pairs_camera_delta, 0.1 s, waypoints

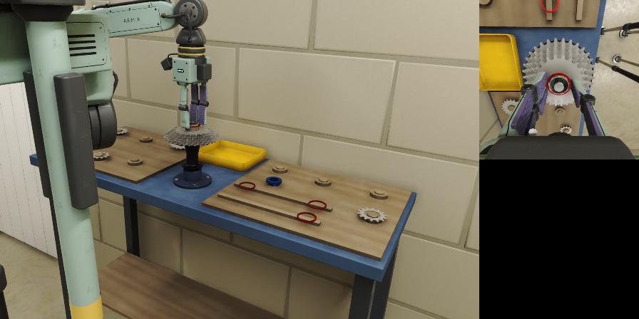R -117 -101 994, -4 94 35, -51 28 -82, 40. Base. Camera 424, 3 -94 -35

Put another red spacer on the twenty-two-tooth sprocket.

position x=+0 y=+9 z=+3 rotation rx=+0.0 ry=+0.3 rz=-0.1 grip=-4 | base forward=+0 left=+0 turn_left=+0.0
